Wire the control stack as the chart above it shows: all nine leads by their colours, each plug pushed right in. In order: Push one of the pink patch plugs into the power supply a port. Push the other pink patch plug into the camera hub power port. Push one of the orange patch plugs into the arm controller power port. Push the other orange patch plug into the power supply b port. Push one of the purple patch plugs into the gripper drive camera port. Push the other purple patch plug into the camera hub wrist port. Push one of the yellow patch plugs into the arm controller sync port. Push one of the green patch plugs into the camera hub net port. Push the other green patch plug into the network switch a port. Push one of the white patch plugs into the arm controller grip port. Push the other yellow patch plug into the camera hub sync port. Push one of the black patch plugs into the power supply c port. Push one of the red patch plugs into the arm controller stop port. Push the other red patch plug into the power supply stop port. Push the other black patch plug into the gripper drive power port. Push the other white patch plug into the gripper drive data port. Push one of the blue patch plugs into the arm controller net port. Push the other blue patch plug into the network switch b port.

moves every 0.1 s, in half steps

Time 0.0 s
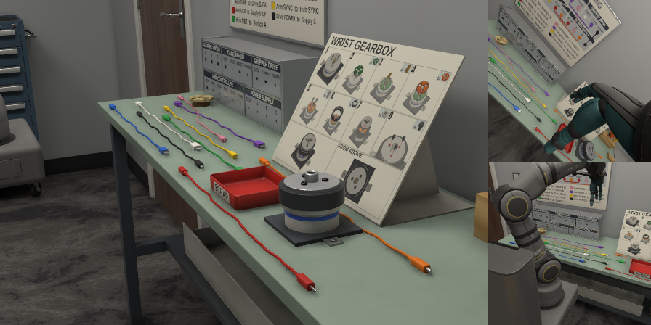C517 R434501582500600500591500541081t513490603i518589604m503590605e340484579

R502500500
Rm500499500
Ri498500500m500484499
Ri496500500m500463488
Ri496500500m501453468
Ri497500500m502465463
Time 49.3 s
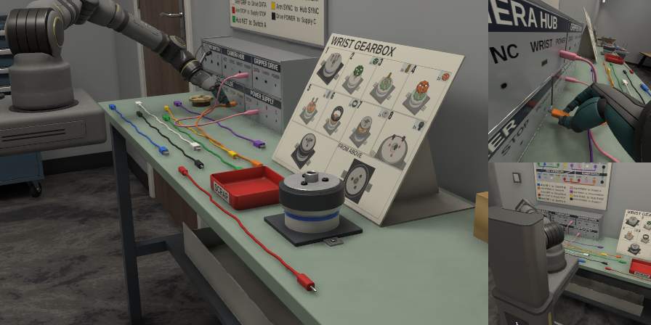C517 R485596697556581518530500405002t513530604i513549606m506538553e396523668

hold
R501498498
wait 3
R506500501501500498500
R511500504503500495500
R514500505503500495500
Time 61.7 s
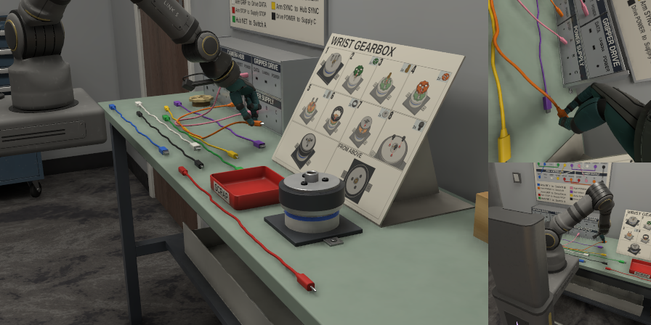C517 R503589614532593483551498586001t511529604i513547605m505538553e425492571

R461498579500456502500t504522491i504478489
R458498580500456502500t505523490i505477488
R458500582500456502500t504520492i504480491
R458500580500456502500t503513496i502487495m500500499
R463504579500454502500t503510497i502490496
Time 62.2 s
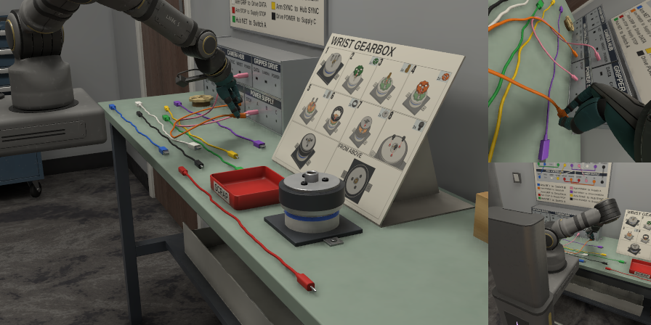C517 R493589632534594494518499598002t511528604i514547606m505538552e426505560

R473508574500454502500
R490512568500456502500
R507518562499456502500
R521524555499456502500t503513496i502487495
R531528550499456502500t503516495i502484494m500500501
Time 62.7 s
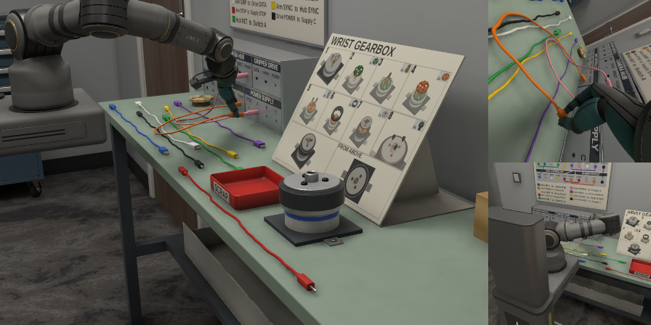C517 R493593648533594506482500598002t512528604i514547605m505538552e436522562

R535526545500462502500t503518493i503482492e545578543
R538520538500470500500t503520492i504480491
R536514528500480500500t504522490i505478489
R531506519t504523490i505477488
R524502513
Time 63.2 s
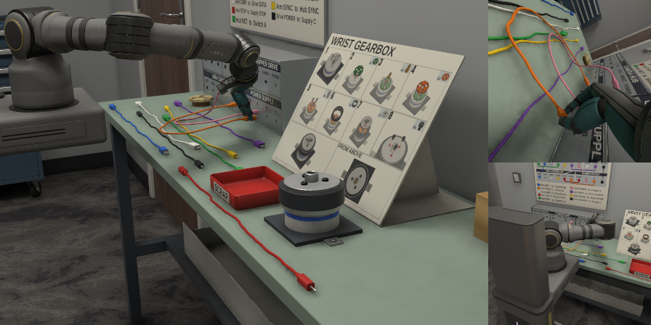C517 R501596655530595512464500593001t512529604i514547605m506538553e445535571

R516498508t503520492i504480491
R509498504t502513496i502487495m500500499
R504498501t502511496i502490496
Rt502511497
hold
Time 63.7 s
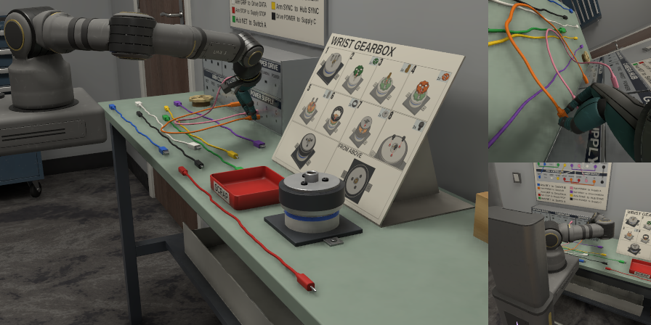C517 R503596656530595512464500593002t512528604i514547605m506538552e446535573

hold
hold
R507500502501500498500
R514502505501500496500
R516502506501500496500
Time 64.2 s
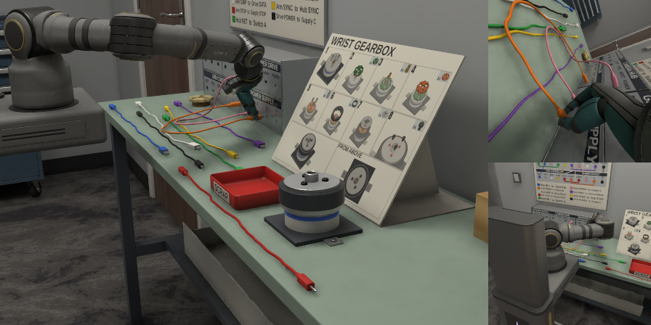C517 R504596656532594512464500593002t512528604i514547605m506538552e446535574

R515500505
R513498503
R513498503
hold
R507500502t502514495i501487495m500500501
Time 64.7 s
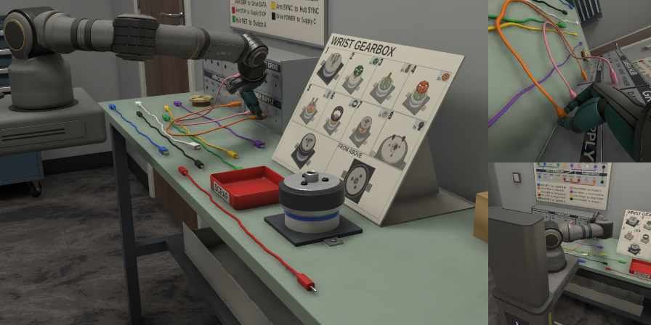C517 R506596657532594512464500593002t513528604i514547605m506538552e447536576

Rt502516494i502485494
Rt502518493i503483493
Rt502520492i504480491
R506500499t503525489i505475487
R511500502t504529485i506471483
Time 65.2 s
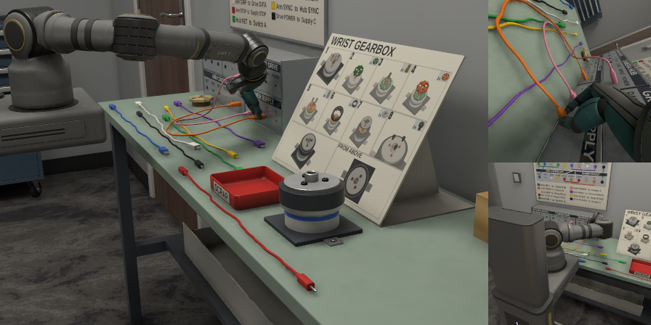C517 R506596657532594512464500593001t513529604i514547605m506538553e447536576

R517500504
R522500505i506471483
R524502507t503529485
hold
hold
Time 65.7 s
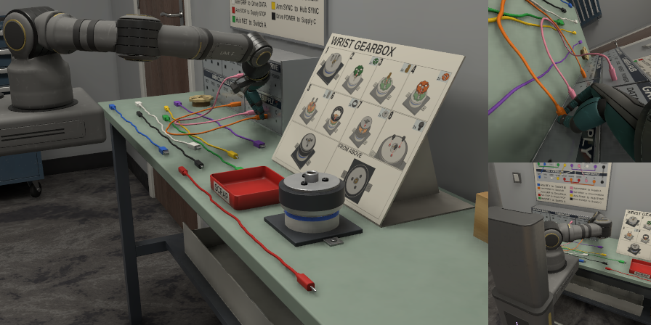C517 R508596658532594513463500593000t515530604i514547606m506538553e448537579

hold
R513502501
R515502501t500528485
hold
R513502501t502528486i506470482
R504502499
R495502495
R495502495
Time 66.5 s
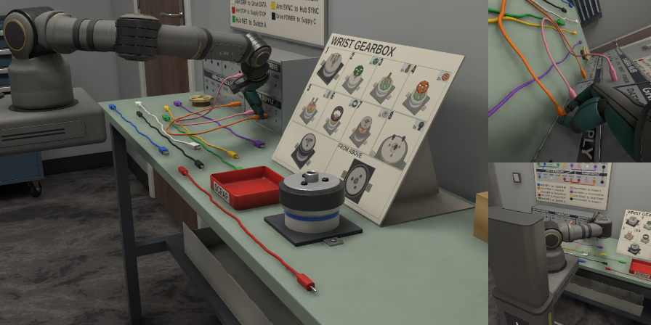C517 R508597658532594513464500593000t514530604i514547605m506538553e448536578

hold
hold
R501500498t503522491i505476488
R504500499t501508498i501491497
Rt500499500i500501500
Rt500499500i500501500
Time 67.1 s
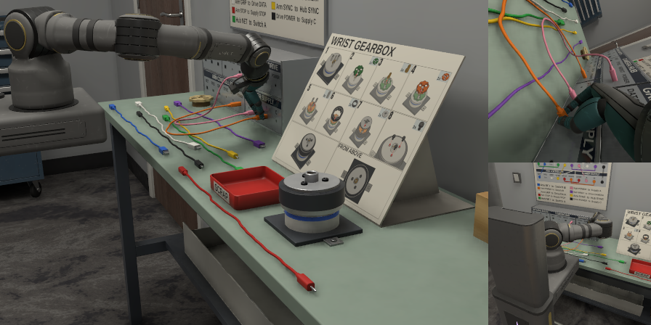C517 R508597658532594512464500593003t513528604i513549606m506538553e448536578

R502500500t500498500i500501500
R500494498t500498500i500501500
R488476495t500494500i499506499m500500501
R477458489t500493500i500509499m500500502e487480472
R456446480t500495500m500499503
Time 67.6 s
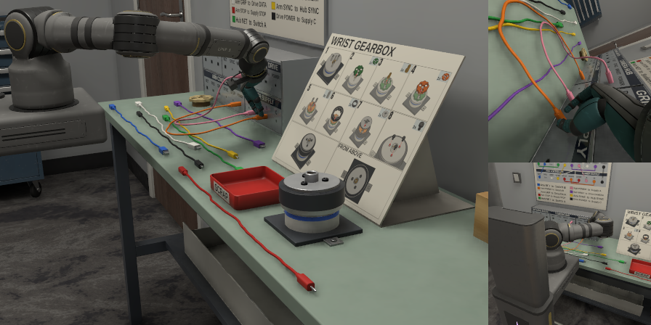C517 R506593657533594512464500593011t513523604i513555605m506538554e447534575

R439440469i500504500m500499506
R438432455m500499507
R447424441i500499500
R470418427500504502500m500500502
R490420422500510500500m500500501
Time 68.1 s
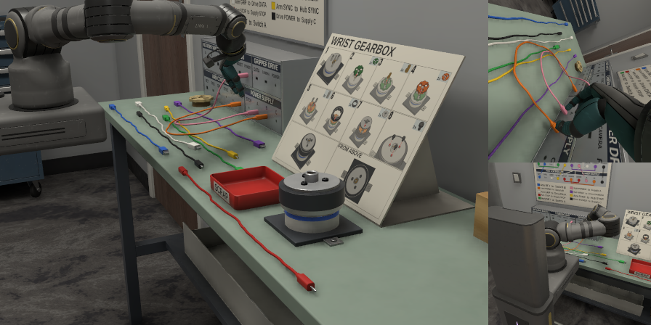C517 R494577646533594512465500594015t513521604i513559605m506537561e437524561

R508440430500522502500e454474462
R518464444502534501500
R525486457502542501500
R525494465502544500500
R524504472500542500500
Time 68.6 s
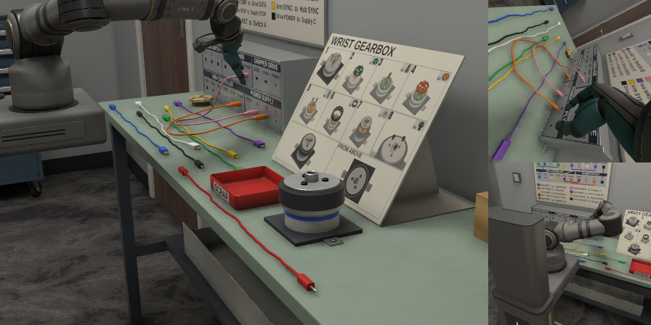C517 R498569633535594504490499600015t513521604i513558605m506537562e428517555

R521510474500542500500
R517514477501544498500
R514520480501544498500
R510524483500544498500
R511528485500542500500e494430543
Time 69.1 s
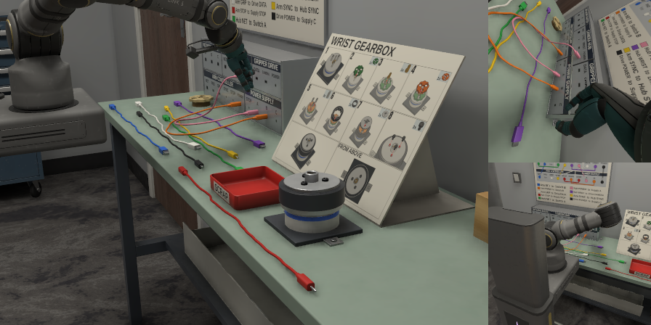C517 R502573627535593492525499597015t513520604i513558605m506537562e424505558

R509530487500542500500e496420563
R505532488500542500500e501410590
R504530489500538498500
R500530492500532500500
R502522491500530500500
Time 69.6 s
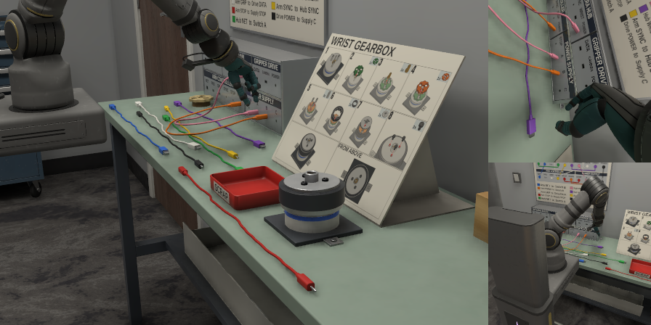C517 R502580624531593482553499585015t513520604i513558605m506537562e424486580

R508516490502534500500
R513512485501540498500
R512520483499544496500
R510526481498544499500
R510532483498544499500
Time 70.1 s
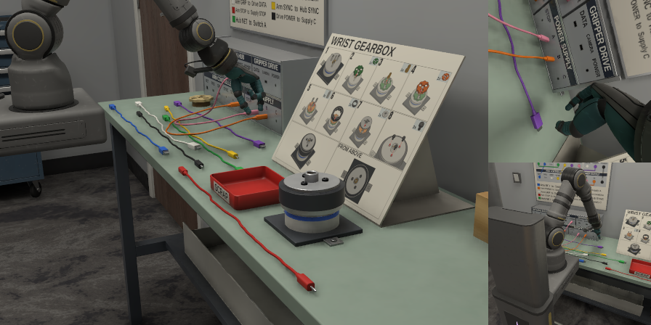C517 R504585622526593475576496565015t513520604i513558605m506537562e425480608

R508532482498544499500
R506528484498536499500
R504520489496526501500
R502514491498516500500
hold
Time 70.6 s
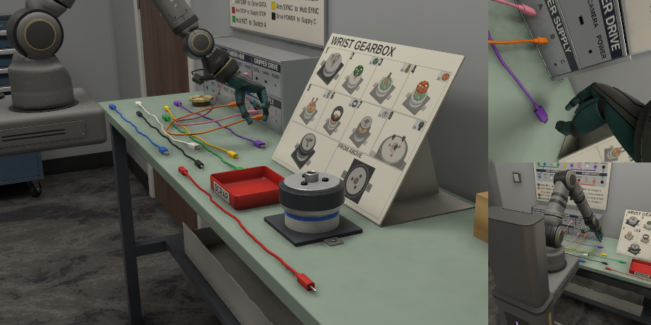C517 R506590619519593468590496543015t513520604i513558605m506537562e426484622

hold
hold
hold
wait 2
R498502500
hold
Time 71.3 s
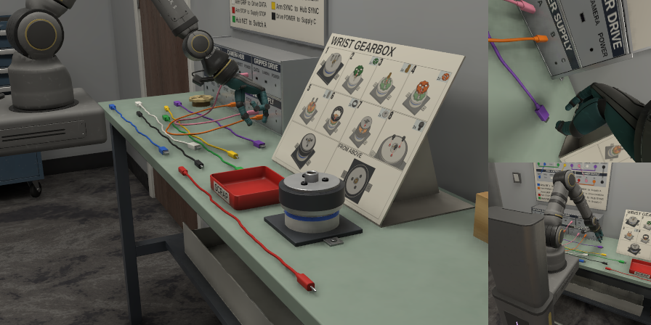C517 R505590618519593468590496543015t513520604i513558605m506537562e426485623

hold
hold
R501524506
R502548510
R503560512
R502554510
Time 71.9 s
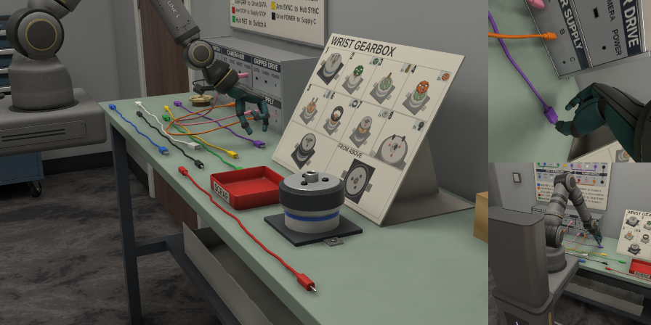C517 R506597620519593468590496543015t513520604i513558605m506537562e430489626

R499544504
R500534502
R500520500
hold
R500504498
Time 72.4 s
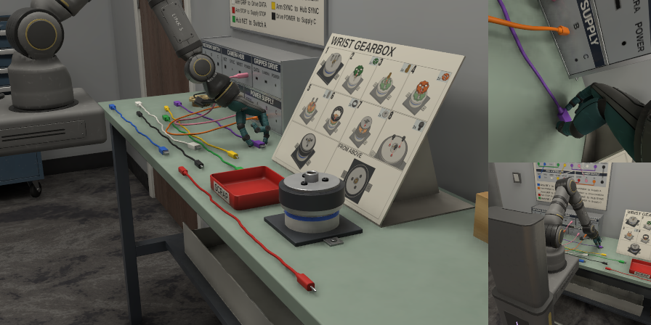C517 R506604621519593468590496543014t512521604i513558605m506537562e433494629

Rt501500501
hold
Rt501501500i499498500
Rt501505500i500496500
Ri500496500
Ri500495500
Rt501505500i500495500
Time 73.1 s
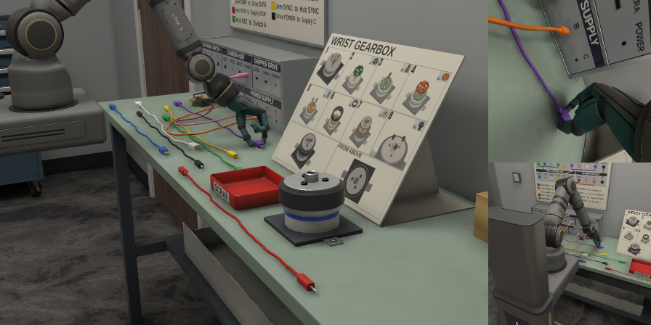C517 R505604621519593468590496543010t511523605i513553605m506537562e433494629

Rt501506500i500495500
Ri501495500
Rt502506499i501495499
Rt503516495i502486495m500500498
Rt504526489i504478489m500500497
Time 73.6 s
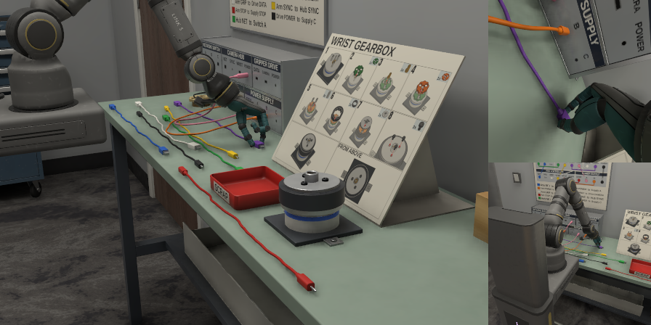C517 R505604621519593468590496543005t511525605i513550605m506537561e433494629

R501502498t505528488i505476488
R501494498t505528488i505475487m500500497
R501482498
R500464500t505525490i504478489m500500497
R500456500t504517494i502485494
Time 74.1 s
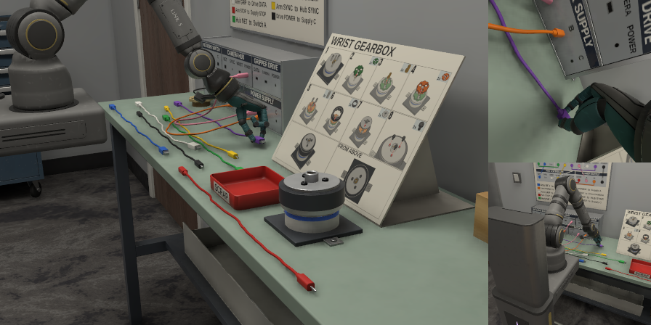C517 R506600621519593468590496543004t510526604i514549605m506537557e432492628

R500466500t504514496i501488496m500500497
Ri502488496
Rt503514496m500500498
Rm500501498
hold
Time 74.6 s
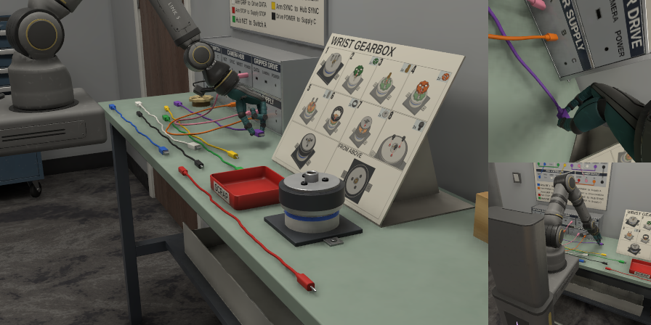C517 R506597621519593468590496543005t512526605i514550606m506537553e429489627

R498496500500496500500
R491480506500484502500
R485462514500470502500
R480450519502458501500
R478446520502456501500t502515495i502485494
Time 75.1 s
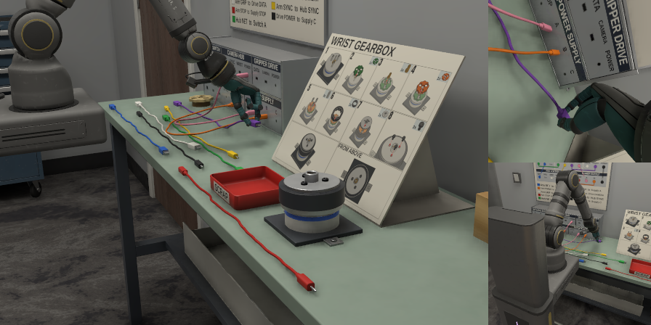C517 R503590624524593472580497559006t512526605i514550606m506538553e427484619

R478446520502454501500t502517494i502483493
R478446522502454501500t503520493i503480492
R477450522502454501500t503523491i504478490
R477452524502456501500t504525490i505476489
R476458528502456500500t504527488i504474486e476490452
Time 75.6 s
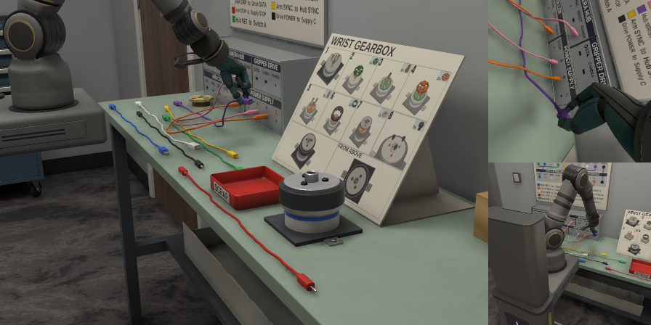C517 R498579629532593483555496584005t512527604i513550605m506538553e420478599

R473464533502456501500
R468474538503454503500i505474487
R468478538501454504500
R474484539501454504500
R483488539500456502500t504524490i504477489
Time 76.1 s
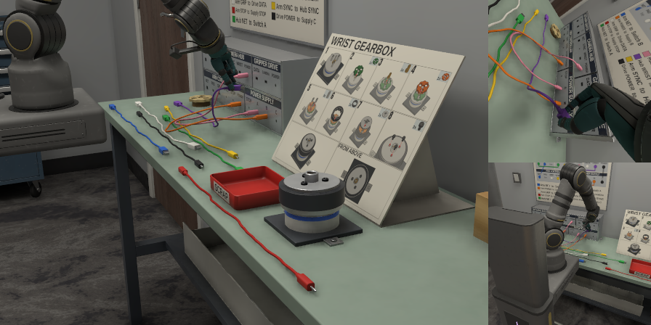C517 R491573638534594496522496598005t512527604i513550605m506538553e416476599

R493494539503456503500t503516495i503484494
R503496538502456501500t503513496i502487495
R513500536501456504500
R519504535500456502500
R524506533500456502500t503516495i502484494
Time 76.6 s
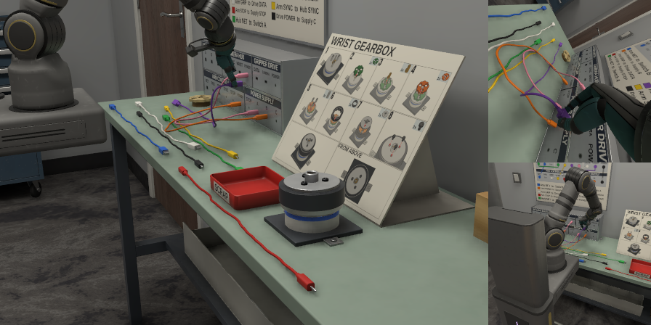C517 R493573647532595509486495599005t512526605i513550605m506538553e424480600

R529506534500456502500t503519494i503481493
R533506533500462502500t503521492i503479491
R534504531500470502500t504524491i504477489
R532502521500482500500t504526489i502475487
R528500516t506527488i503474486
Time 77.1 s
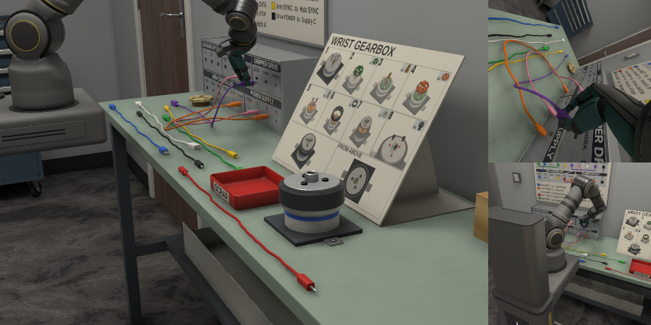C517 R500574654527595516462495593005t511526605i514549605m506538553e435489603

R521500509
R516500506t505521492i503481491
Rt504513496i502488495
Rt503513496
hold
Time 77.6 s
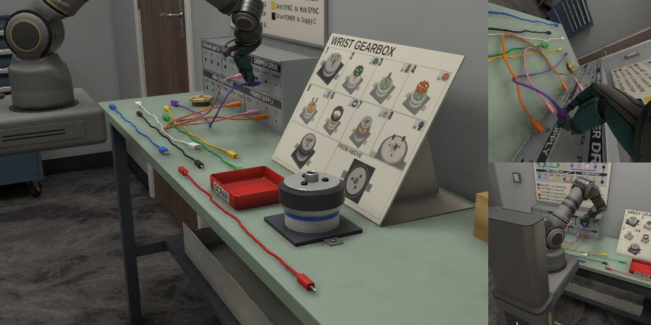C517 R502574655527595516462495592006t513526605i513550605m506538553e437491604

hold
hold
R508496500
R515494501
R517496504
R515498505e509512496
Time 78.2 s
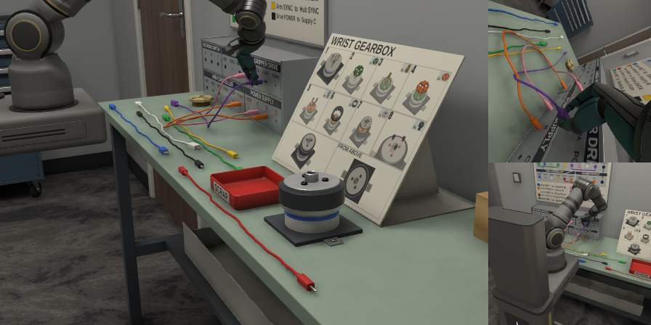C517 R505573656527595516462495593006t513526605i513550605m506538553e438492604

R515500505501500498500
R515498503
hold
R507498502500500500500t500516495i502484494
Rt500519494i503482493
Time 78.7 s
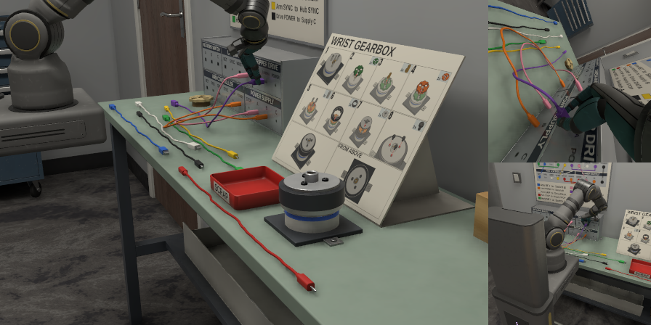C517 R506573656528595516462495592006t514526605i513550605m506538553e440494604

Rt500521492i504479491
Rt500524490i503477489
R504500501t500526489i502475487
Rt501527488i504474487
hold
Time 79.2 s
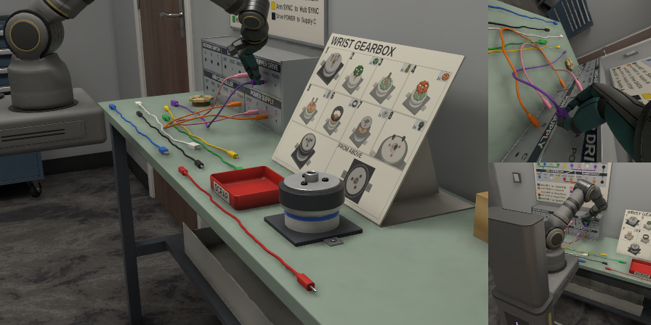C517 R506573656528595516462495592005t514527605i514550605m506538553e440494604

hold
R509500502
hold
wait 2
R513500503t501530486i505470483
R518500506
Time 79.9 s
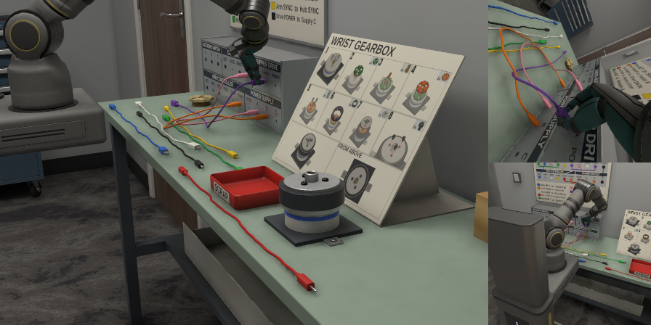C517 R506573656527595516462495592005t514527604i514550605m506538553e440495604

R522500507t501531485
R524502507t499531485
hold
R513500503t497528486i506470482
R511500502t495526487
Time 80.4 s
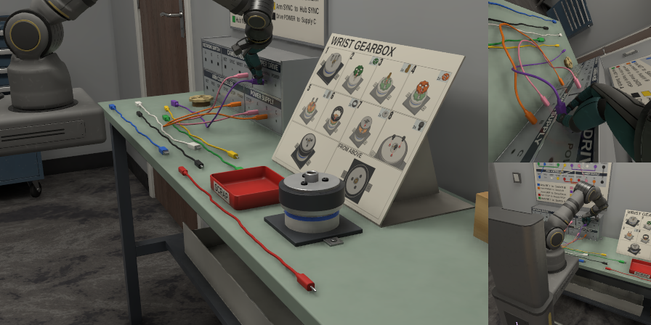C517 R508573657527595517462495592001t518530604i513549605m506538553e441497605

hold
hold
Rt493527486
hold
hold
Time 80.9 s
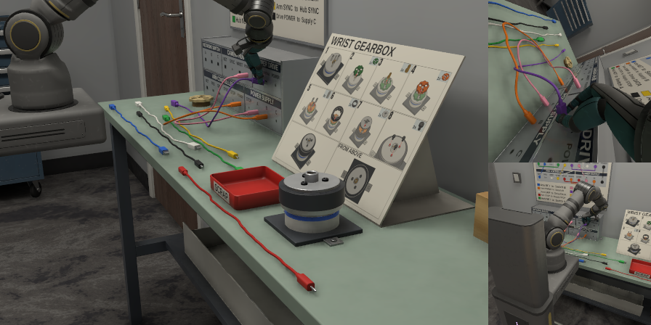C517 R509573658527595517462495592003t519529604i513550605m506538553e442497605

R506502499t492528487i506468482
R500498498
hold
R500498500t493530485
hold
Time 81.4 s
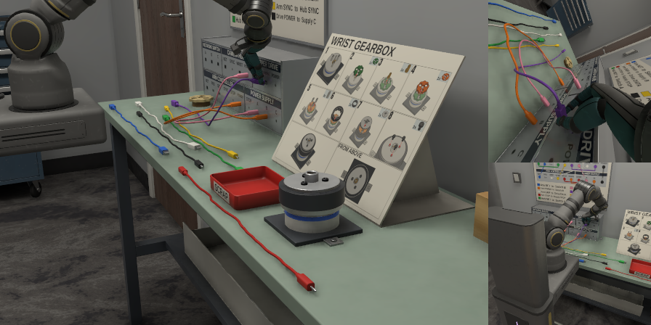C517 R508573657528595516462495592005t515526605i514549605m506538553e441496605

R503498503
hold
hold
Rt502523491i503478489
Rt501507498i500494498
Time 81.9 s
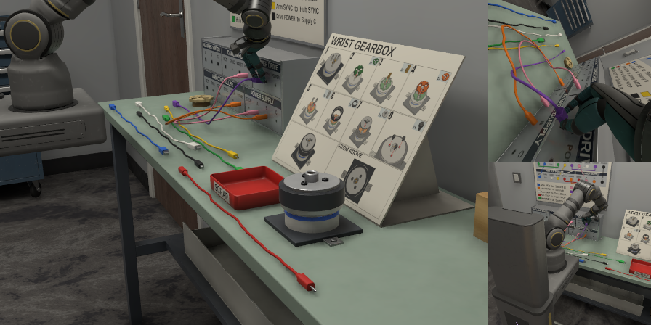C517 R508573657528595516462495593004t507526604i515548605m506538553e441495605

Rt501500500i500501500
Rt501500500i500502500
Rt500499500i500502500
Rt500498500i500503500m500500501
Rt502494500i499508500m500499504
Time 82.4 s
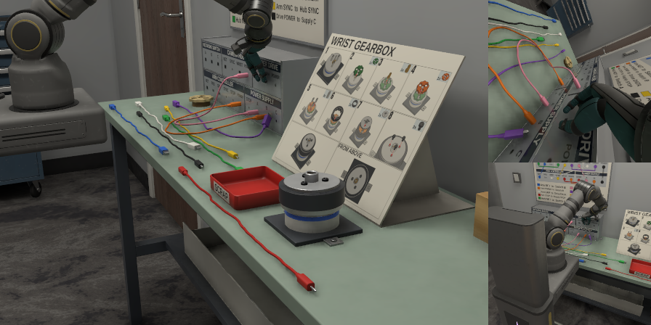C517 R508573658528595516462495592008t508524604i514551605m506538553e441496605

Rt503496500m500500505
Rt504498500i499505500m500500505
Ri499502500m499500505
hold
Rm500499503
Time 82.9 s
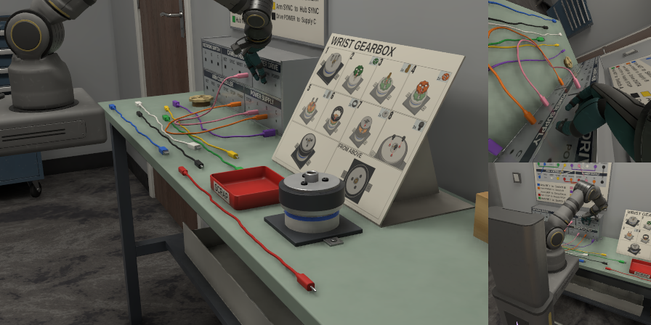C517 R508573658528595516462495592015t512521604i513558605m505537561e441496605

hold
hold
R491502498501500496500
R483504498504500491500
R476504495505500488500
R476504495505500486500
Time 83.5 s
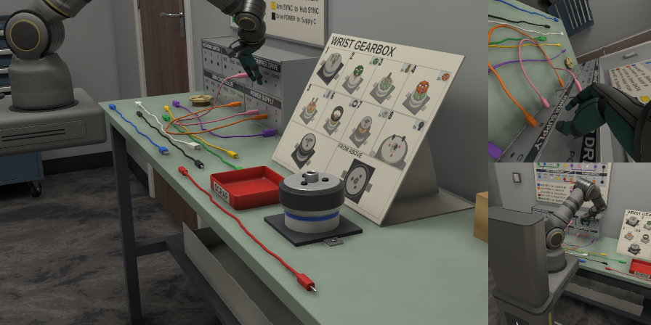C517 R505573657533593519462495592014t512521604i513558605m506536562e439493603

R476506495503500487500
R479506497504500489500
R485504497
hold
hold
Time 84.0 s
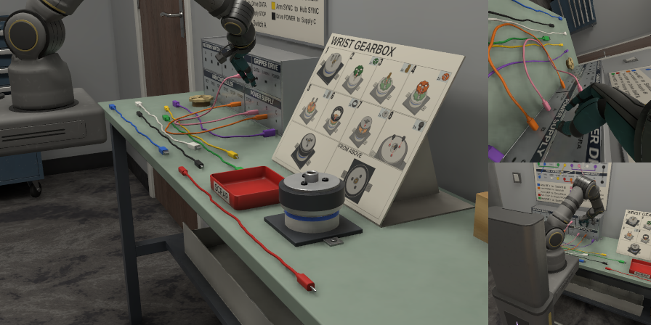C517 R502574657539590520462496592014t512521604i513558605m506536562e435489600

hold
Rt500505500i500496500
hold
Rt500505500i500496500
Rt500504500i500496500
Rt500504500i500496500
